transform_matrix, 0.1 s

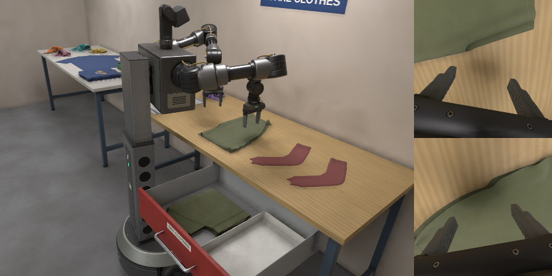R 487 -165 278, 0 0 -100, -98 -21 0, 91. L 371 84 318, 0 0 -100, -98 22 0, 88. Base. Camera -493 -1484 968, 42 79 -44, 89 -45 4
right matrix: 0.210 -0.978 0.002 0.487 -0.978 -0.210 -0.002 -0.165 0.003 -0.001 -1.000 0.278; gripper: 0.091
left matrix: -0.218 -0.976 0.003 0.371 -0.976 0.218 -0.001 0.084 0.001 -0.004 -1.000 0.318; gripper: 0.088
base: 0.000 0.000 0.000

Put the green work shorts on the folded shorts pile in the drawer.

right matrix: 0.209 -0.978 0.002 0.486 -0.978 -0.209 -0.003 -0.160 0.003 -0.001 -1.000 0.269
left matrix: -0.114 -0.993 0.003 0.399 -0.993 0.114 -0.001 0.064 0.001 -0.004 -1.000 0.295
